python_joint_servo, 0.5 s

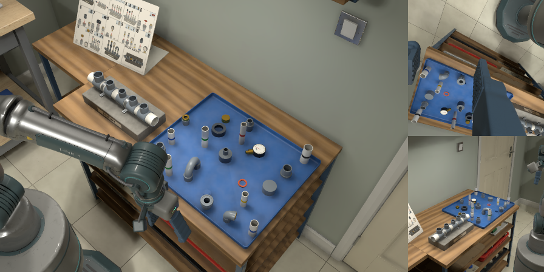R joints 68 8 98 4 75 -75, 222 -426 332, 6 4 -100, -10 99 4, 73. Torso joints 96. Base. Camera -78 -778 1209, 51 37 -78, 59 -81 1
arm.servo_j([1.185, 0.147, 1.709, 0.073, 1.302, -1.306])
arm.gripper.move(0.073)
torso.move(0.096)
base.move(0.000, 0.000, 0.000)

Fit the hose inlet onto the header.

arm.servo_j([1.056, 0.288, 1.725, 0.271, 1.183, -1.501])
arm.gripper.move(0.065)
